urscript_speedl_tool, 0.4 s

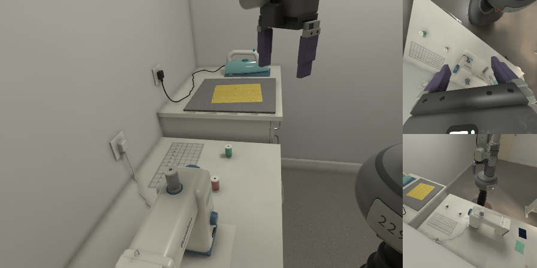R 151 154 485, 0 100 0, 50 0 -86, 94. Camera 1417, -5 53 85, 99 10 0

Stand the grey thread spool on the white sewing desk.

speedl(in_tool([0.000, -0.001, 0.082, 0.00, 0.00, 0.00]), a=5)
rq_move(0)
